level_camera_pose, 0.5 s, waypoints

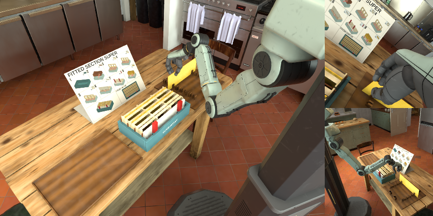R 83 694 1032, -2 100 1, -78 -2 63, 15, tips 19 39 148, 31 73 150, 8 73 150, -13 48 80. Base. Camera 871, 2 69 72, 100 -2 0
R521673508498600501422498563015t500500500i500500500m500500500r500500500 B500500500

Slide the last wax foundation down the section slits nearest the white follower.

R534674535499600501423498564014
